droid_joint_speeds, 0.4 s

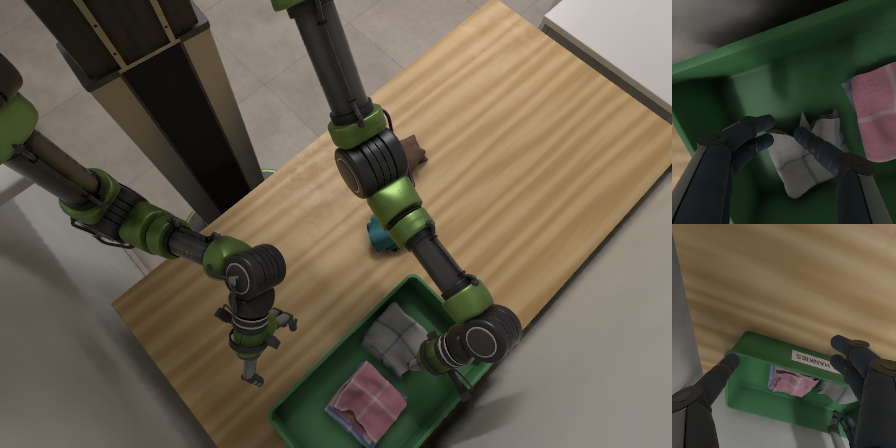R joints -28 -6 119 -48 -95 -99, 467 -129 914, 27 -1 -96, -46 87 -14, 100, tips 0 -58 146, 12 58 146, -12 58 146. L joints -4 35 57 35 -95 80, 670 125 851, 8 6 -99, -25 -96 -8, 21, tips 0 19 145, 12 -18 147, -12 -18 146. Torso joints 651. Base. Camera 561 -53 1750, -26 20 -94, 60 80 1

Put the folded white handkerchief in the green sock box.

[0.00, 0.00, 0.00, 0.00, 0.00, 0.00, 0.21, 0.000, 0.000, 0.000, 0.000, 0.000, 0.000, 0.000, 0.000, 0.000, 0.01, 0.03, -0.06, 0.00, 0.01, -0.03, 0.83, 0.000, 0.000, 0.000, 0.000, 0.000, 0.000, 0.000, 0.000, 0.000, 0.000, 0.000, 0.000, 0.000]
